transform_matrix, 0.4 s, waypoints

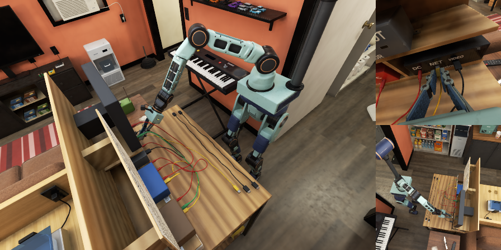R 704 -269 74, 76 -1 -65, -2 -100 0, 13. Base. Camera 800 487 889, -32 -58 -74, -80 59 -11
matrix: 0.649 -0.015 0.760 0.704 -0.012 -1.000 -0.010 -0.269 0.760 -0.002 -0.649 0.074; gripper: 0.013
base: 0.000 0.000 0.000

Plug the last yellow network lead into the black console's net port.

matrix: 0.636 -0.019 0.771 0.722 -0.012 -1.000 -0.015 -0.269 0.772 0.000 -0.636 0.076; gripper: 0.000
